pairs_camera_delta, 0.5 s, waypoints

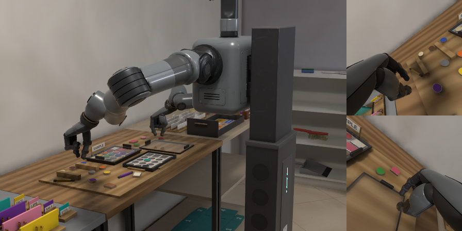R -68 82 2211, 1 98 22, -84 -11 53, 6, tips 17 30 124, 25 62 124, 6 44 75, -13 40 66. L -331 138 1650, 1 98 21, 91 9 -42, 3, tips 17 -32 124, 25 -60 125, 6 -44 75, -13 -40 67. Base. Camera 611, -1 -98 -21

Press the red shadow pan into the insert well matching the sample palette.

R: position x=+10 y=+8 z=+67 rotation rx=+0.2 ry=+0.1 rz=+0.1 grip=+1 thumb thumb_x=+0 thumb_y=+0 thumb_z=-1 index index_x=+0 index_y=+0 index_z=+0 middle middle_x=+0 middle_y=+0 middle_z=+0 ring ring_x=+0 ring_y=+0 ring_z=+0 | L: grip=-1 thumb thumb_x=+0 thumb_y=+0 thumb_z=+0 index index_x=+0 index_y=+1 index_z=+0 middle middle_x=+0 middle_y=+0 middle_z=+0 ring ring_x=+0 ring_y=+0 ring_z=+0
